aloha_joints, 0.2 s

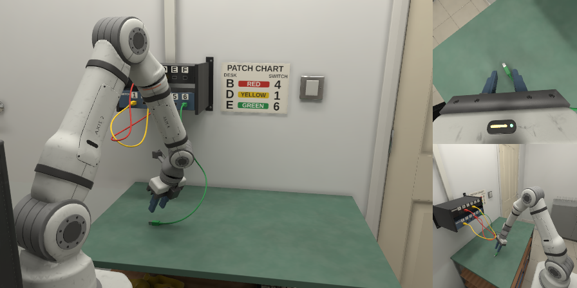R joints 19 26 124 53 37 -125, 513 -44 895, 23 43 -87, 87 -50 -1, 33. Torso joints 481. Base. Camera -507 -427 1380, 95 18 -25, 19 -98 1
[0.334, 0.456, 2.173, 0.928, 0.642, -2.179, 0.30, 0.481, 0.000, 0.000, 0.000]

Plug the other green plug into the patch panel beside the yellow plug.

[0.333, 0.471, 2.170, 0.940, 0.635, -2.193, 0.30, 0.481, 0.000, 0.000, 0.000]
